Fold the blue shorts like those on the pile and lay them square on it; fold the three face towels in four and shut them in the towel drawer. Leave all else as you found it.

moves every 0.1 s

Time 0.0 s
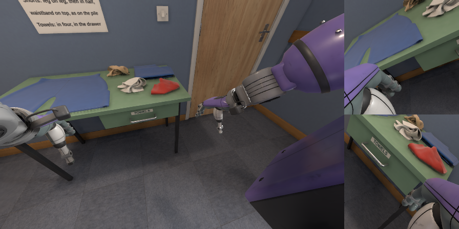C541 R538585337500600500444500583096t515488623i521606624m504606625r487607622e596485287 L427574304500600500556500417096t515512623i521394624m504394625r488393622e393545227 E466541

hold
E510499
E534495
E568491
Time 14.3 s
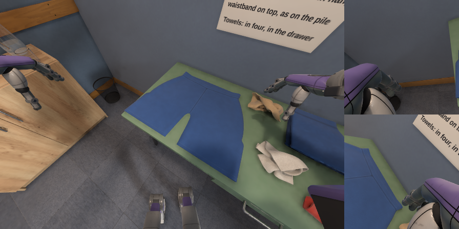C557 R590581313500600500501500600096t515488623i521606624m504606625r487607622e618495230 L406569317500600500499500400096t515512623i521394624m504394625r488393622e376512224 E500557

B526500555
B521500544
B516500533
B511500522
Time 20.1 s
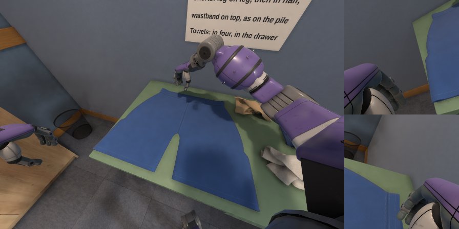C549 R513590378500600499435501576033t516526623i521572625m504575625r488575622e583562312 L409586291500600500494500400039t515480624i521427625m504426625r488425622e387559197 E474549

R470512530501495500500t499497500 L519520522501510500500t500499500
R470513530501494500500 L520521522500510500500
R472515529501494500500i500502500 L519522521500509500500
R472518529501494500500 L519525520500509500500
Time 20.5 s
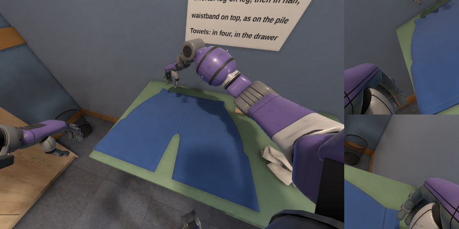C549 R500596391500600499428501569040t515519624i521574625m504575625r488575622e565563319 L417595300500600500480500402040t515481624i521426626m504426625r488425622e390569208 E474549

R473520527501495500500 L518526519501509500500
R473521527502495501500 L517527519501508500500
R477519523502496501500 L515525516500507500500
R484514517501497500500 L510518511500505500500
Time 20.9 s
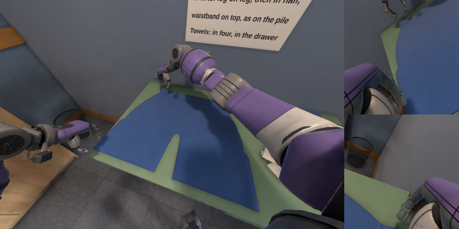C549 R489604401500600499423501564040t515519624i521574625m504575625r488575622e545559323 L424606308500600499468499405040t515481624i521426626m504426625r488425622e395576216 E474549

R491509511 L507511506501503500500
hold
hold
hold
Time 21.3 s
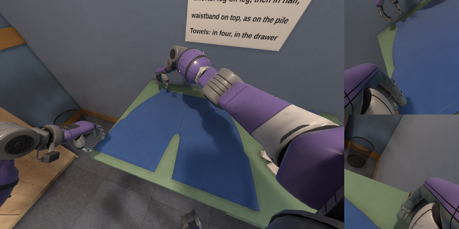C549 R487606403500600500422500563040t515519624i521574625m504575625r488575622e538556323 L425608309500600500467500406040t515481624i521426626m504426625r488425622e396577217 E474549

hold
hold
R500502500 L500502500
R499505500 L500504501
R499509500 L501507501
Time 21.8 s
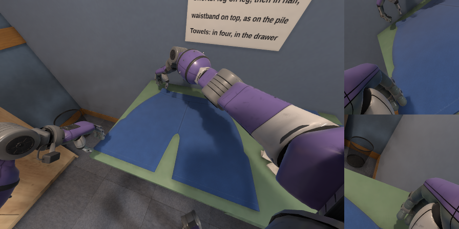C549 R487607403500600500422500563040t515519624i521574625m504575625r488575622e538556323 L425609309500600500467500406040t515481624i521426626m504426625r488425622e396578217 E474549

R499511501 L501508500
R499512500 L500509499
R499510500 L500508500
R499511501 L500508500
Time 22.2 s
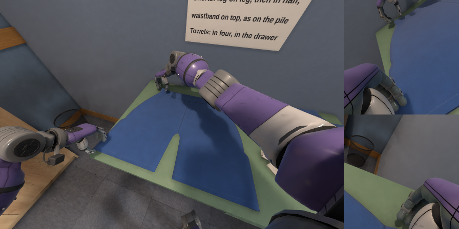C549 R487612403500600500422500563040t515519624i521574625m504575625r488575622e536557323 L425613309500600500467500406040t515481624i521426626m504426625r488425622e397579217 E474549

R499511501 L501508500
R499509500 L501507500
R499506500 L501505500
hold
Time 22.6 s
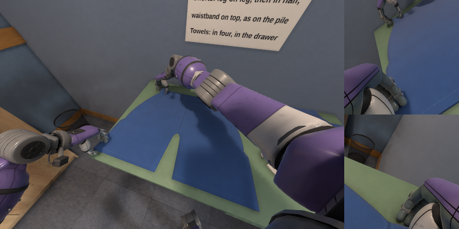C549 R487616403500600500422500563040t515519624i521574625m504575625r488575622e533556322 L426616309500600500467500406040t515481624i521426626m504426625r488425622e398580216 E474549

R500501500
hold
hold
R500501501t500500501 L500501500
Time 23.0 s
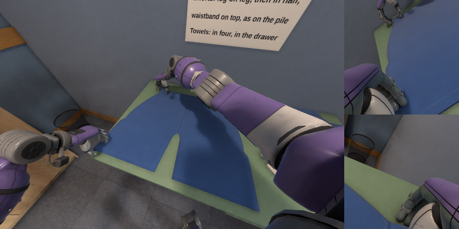C549 R486616403500600500422500563040t515519624i521574625m504575625r488575622e533556322 L426616309500600500467500406040t515481624i521426626m504426625r488425622e398580216 E474549

R500502501 L500503500
R500503500t500500501 L500503500
R500504500 L500503500
hold
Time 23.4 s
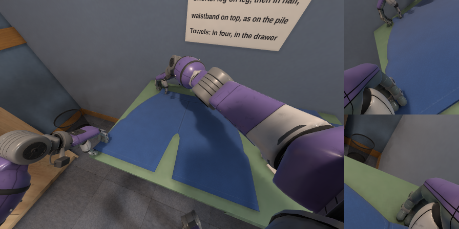C549 R486616404500600500423500563040t515519625i521574625m504575625r488575622e531554323 L426616309500600501467501406039t515481624i521426625m504426625r488425622e398580216 E474549

Li500499500
Rt501500500 Lm500499500
hold
hold
R500504500500500499500e495496500 L500503500501500499500
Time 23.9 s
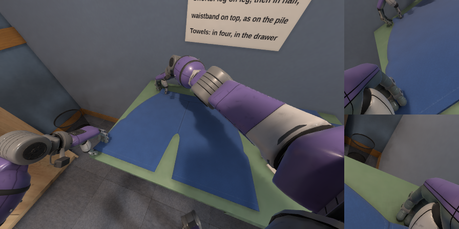C549 R486616404501600500423501563040t515519625i521574625m504575625r488575622e530554323 L426616309500600501467501406039t515481624i521426625m504426625r488425622e398580216 E474549

R500503499499500498500e488489500 L499503500503500499500
Rt501500499e491492499 L499503499504500499500i501498500
L499503499503500499500
L500504500502500499500t499500500
